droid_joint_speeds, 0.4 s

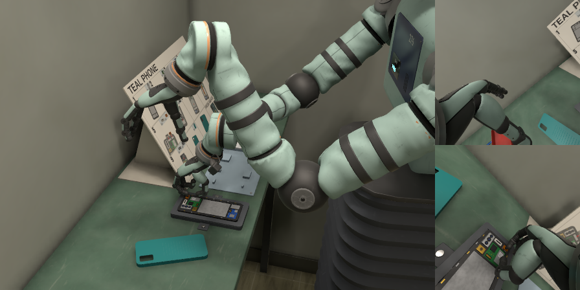R joints 46 4 -48 69 39 -99 99, 500 16 22, -14 4 -99, 96 -22 -14, 9, tips 15 24 91, 15 55 92, 6 36 62. L joints 47 7 4 105 61 -146 67, 535 188 284, 0 0 -100, -100 0 0, 81, tips 13 10 103, 18 -89 104, 3 -90 105. Torso joints 356. Base. Camera 346 899 695, 9 -86 -51, -99 -11 1

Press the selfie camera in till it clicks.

[0.00, -0.02, 0.03, -0.02, 0.05, -0.05, -0.01, 0.88, 0.000, 0.000, 0.000, 0.000, 0.000, 0.000, 0.000, 0.000, 0.004, 0.00, 0.00, 0.00, 0.00, 0.00, 0.00, 0.00, 0.00, 0.000, 0.000, 0.000, 0.000, 0.000, 0.000, 0.000, 0.000, 0.000, 0.000, 0.000, 0.000, 0.000]
